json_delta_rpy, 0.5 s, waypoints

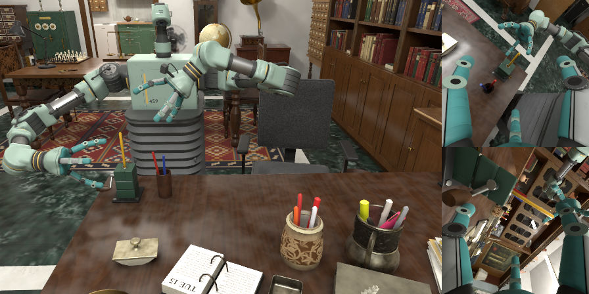R 504 -162 151, 0 100 -5, 0 5 100, 142, tips 0 -81 147, 71 41 147, -71 41 147. L 428 21 297, 18 -72 -67, -34 -69 64, 142, tips 0 82 147, 72 -41 147, -71 -41 147. Camera 1396 204 607, -91 2 -42, 2 100 0

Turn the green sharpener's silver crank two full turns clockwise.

{"right": {"position": {"x": -47.3, "y": 0.1, "z": -35.8}, "rotation": {"roll": -0.3, "pitch": 0.0, "yaw": 0.4}, "thumb": {"thumb_x": 0.0, "thumb_y": -0.6, "thumb_z": 0.0}}, "left": {"position": {"x": -0.5, "y": -0.4, "z": 0.3}, "thumb": {"thumb_x": 0.0, "thumb_y": -0.9, "thumb_z": -0.1}, "index": {"index_x": -0.8, "index_y": 0.3, "index_z": 0.1}, "middle": {"middle_x": 0.9, "middle_y": 0.4, "middle_z": 0.0}}}
